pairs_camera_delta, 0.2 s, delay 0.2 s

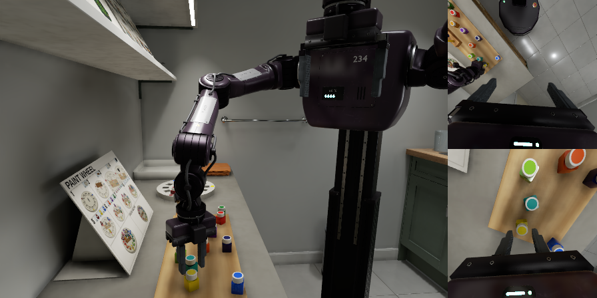R -78 280 665, -1 98 18, 84 -9 54, 40. L 199 -103 482, -1 98 18, 78 12 -61, 110. Base. Camera 470, 1 -98 -18

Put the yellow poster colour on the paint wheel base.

R: position x=-2 y=+17 z=+5 rotation rx=-0.2 ry=-0.6 rz=+0.3 | L: position x=+0 y=+0 z=+0 | base forward=+0 left=+0 turn_left=+0.0
